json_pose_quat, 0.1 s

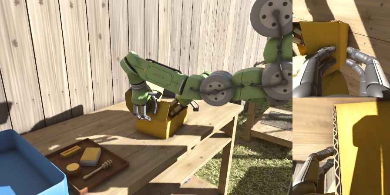R 518 -109 34, 68 7 -73, -2 100 7, 3, tips 18 -11 144, 18 8 142, -18 9 145, -18 -10 142. L 504 140 106, 0 -40 -92, -1 92 -40, 26, tips 18 21 146, 18 -21 146, -18 -20 147, -18 21 146. Base. Camera 30 887 480, 51 -80 -32, -84 -54 0
{"right": {"position": [0.518, -0.109, 0.034], "rotation": [0.364, 0.003, 0.931, 0.037], "gripper": 0.003, "thumb": [0.018, -0.011, 0.144], "index": [0.018, 0.008, 0.142], "middle": [-0.018, 0.009, 0.145], "ring": [-0.018, -0.010, 0.142]}, "left": {"position": [0.504, 0.140, 0.106], "rotation": [0.001, -0.006, 0.979, -0.203], "gripper": 0.026, "thumb": [0.018, 0.021, 0.146], "index": [0.018, -0.021, 0.146], "middle": [-0.018, -0.020, 0.147], "ring": [-0.018, 0.021, 0.146]}, "base": [0.000, 0.000, 0.000]}

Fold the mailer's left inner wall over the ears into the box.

{"right": {"position": [0.517, -0.108, 0.030], "rotation": [0.362, 0.004, 0.932, 0.039], "gripper": 0.000, "thumb": [0.018, 0.009, 0.133], "index": [0.018, -0.018, 0.126], "middle": [-0.018, -0.018, 0.129], "ring": [-0.018, 0.014, 0.129]}, "left": {"position": [0.504, 0.131, 0.101], "rotation": [0.003, -0.006, 0.982, -0.189], "thumb": [0.018, 0.020, 0.146], "middle": [-0.018, -0.021, 0.146], "ring": [-0.018, 0.021, 0.145]}}
